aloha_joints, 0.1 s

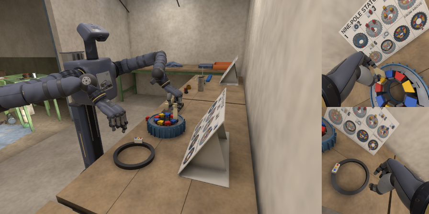R joints 119 88 -112 129 70 -68 45, 450 -350 167, 0 0 -100, 100 0 0, 18, tips 15 23 124, 15 70 126, 7 44 74, -10 41 66, -21 39 59. L joints 105 17 -106 95 64 -68 85, 591 -7 146, 3 -2 -100, -100 4 -3, 11, tips 15 -29 124, 15 -65 125, 7 -45 63, -10 -43 56, -22 -42 51. Torso joints 623. Base. Camera 861 -870 505, -36 86 -36, 93 37 -4
[1.834, 0.295, -1.857, 1.657, 1.121, -1.190, 1.480, 0.11, 0.015, -0.029, 0.124, 0.015, -0.065, 0.125, 0.007, -0.045, 0.063, -0.010, -0.043, 0.056, -0.022, -0.042, 0.051, 2.080, 1.534, -1.946, 2.257, 1.222, -1.184, 0.790, 0.19, 0.015, 0.023, 0.124, 0.015, 0.070, 0.126, 0.007, 0.044, 0.074, -0.010, 0.041, 0.066, -0.021, 0.039, 0.059, 0.623, 0.000, 0.000, 0.000]

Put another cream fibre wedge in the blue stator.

[1.823, 0.293, -1.862, 1.657, 1.107, -1.186, 1.488, 0.00, 0.016, -0.043, 0.120, 0.017, -0.051, 0.121, 0.007, -0.044, 0.063, -0.010, -0.043, 0.056, -0.021, -0.041, 0.052, 2.080, 1.534, -1.946, 2.257, 1.222, -1.184, 0.790, 0.19, 0.015, 0.024, 0.125, 0.015, 0.069, 0.126, 0.006, 0.044, 0.074, -0.010, 0.041, 0.065, -0.022, 0.039, 0.059, 0.623, 0.000, 0.000, 0.000]
